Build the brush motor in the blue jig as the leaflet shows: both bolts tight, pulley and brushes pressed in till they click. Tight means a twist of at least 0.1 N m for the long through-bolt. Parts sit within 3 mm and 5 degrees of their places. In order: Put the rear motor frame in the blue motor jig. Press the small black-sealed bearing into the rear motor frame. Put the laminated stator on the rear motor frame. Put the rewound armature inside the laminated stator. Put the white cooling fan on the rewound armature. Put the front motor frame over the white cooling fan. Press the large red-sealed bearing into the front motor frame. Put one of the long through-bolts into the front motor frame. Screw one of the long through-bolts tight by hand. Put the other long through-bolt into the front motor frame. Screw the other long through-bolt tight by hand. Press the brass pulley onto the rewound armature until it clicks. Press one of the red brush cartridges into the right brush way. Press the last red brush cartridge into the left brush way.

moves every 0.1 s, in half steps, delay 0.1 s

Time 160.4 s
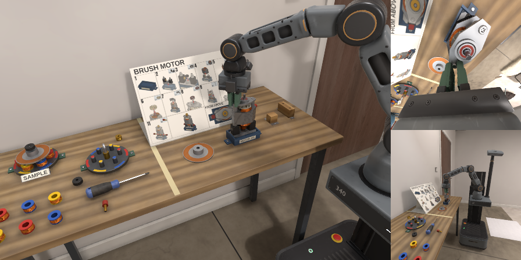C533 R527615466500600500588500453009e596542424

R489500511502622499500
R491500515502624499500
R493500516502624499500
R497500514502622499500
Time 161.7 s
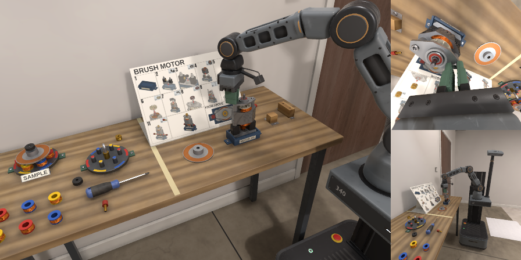C533 R525615470500600500455500411009e594544427

R498498496500450500500
R498496490498406501500
R498498486498384501500
R503500486498380501500
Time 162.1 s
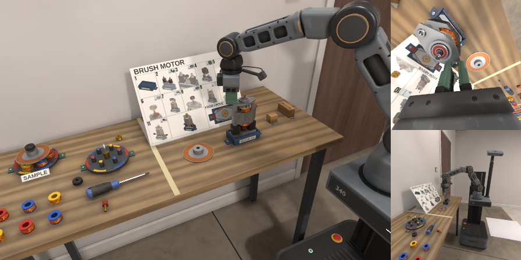C533 R525614469500600500499500400013e594544427

R505500487499378503500
R506500489499378503500
R510500492498378501500
R510502494498386501486
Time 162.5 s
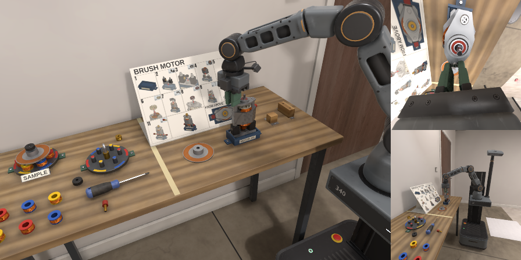C533 R526615467500600500577500436014e595542425

R507502497500428500500
R504500498500472500500
hold
R498500501500508500500
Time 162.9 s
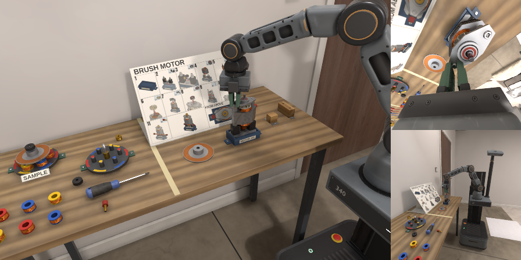C533 R528615466500600500597500475010e597541424

R493500503502550499500
R489500505502596499500
R489500509502618499500
R489500511502622499500
